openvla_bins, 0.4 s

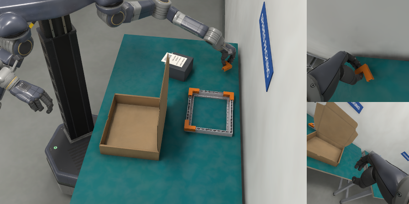R -408 24 1362, 25 72 64, 91 6 -41, 27, tips 15 26 124, 23 67 125, 6 68 125, -10 40 66, -21 39 60. L 381 -204 1896, 0 68 73, -83 41 -38, 14, tips 15 -31 124, 23 -60 126, 6 -60 126, -10 -41 57, -21 -40 52. Base. Camera 1295, 0 -68 -73

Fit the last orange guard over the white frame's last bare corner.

128 128 128 128 128 128 70 128 128 128 128 128 128 128 128 128 128 128 128 128 128 128 104 167 73 129 150 153 0 128 128 128 128 128 128 128 128 128 127 127 128 128 127 127 128 128 128
